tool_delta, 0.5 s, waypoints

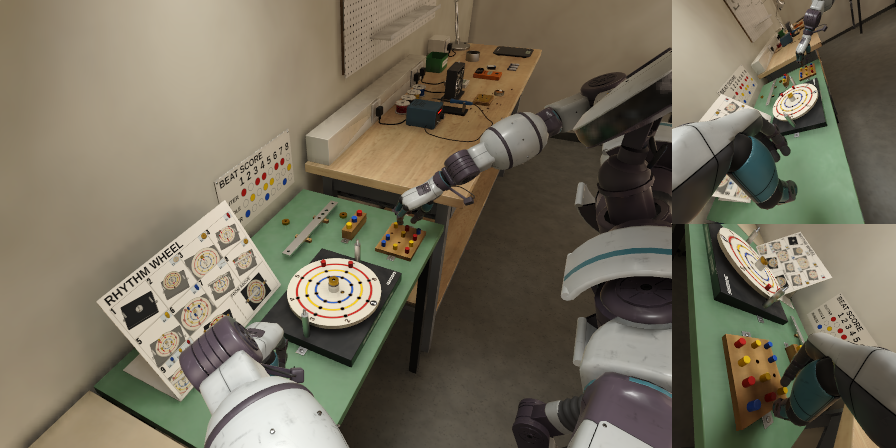R 206 864 1177, -18 93 31, -96 -10 -24, 11, tips 22 35 154, 23 80 155, 9 54 93. L -145 708 482, -1 100 0, -5 0 -100, 42, tips 22 -27 153, 34 -89 154, 9 -89 154. Base. Camera 923, -2 60 80, 100 4 0

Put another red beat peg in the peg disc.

R508497522500500500500t500500500m500500500 L500500500t500500500i500500500m500499500 B500500500
